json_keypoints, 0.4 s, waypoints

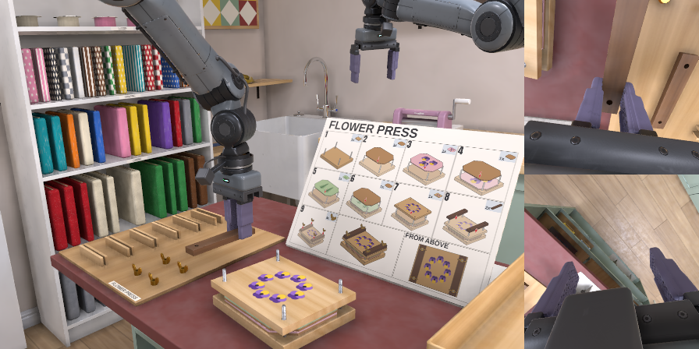R 662 -126 1199, 16 -3 -99, -2 -100 3, 94. L 367 317 936, 0 0 -100, 89 46 0, 25. Base. Camera -509 491 1286, 94 -24 -26, -26 -96 -4
{"right": {"points": [643.0, -122.2, 1317.6, 663.3, -69.0, 1197.6, 661.0, -183.0, 1200.9]}, "left": {"points": [366.6, 316.8, 1056.3, 386.8, 327.3, 936.4, 347.1, 306.7, 936.2]}, "base": [0.0, 0.0, 0.000]}

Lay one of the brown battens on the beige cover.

{"right": {"points": [643.0, -122.1, 1318.0, 663.5, -68.9, 1198.0, 661.1, -182.8, 1201.3]}, "left": {"points": [247.6, 322.4, 1079.9, 257.3, 326.3, 959.9, 238.7, 318.4, 959.9]}, "base": [-0.1, -0.1, 0.000]}
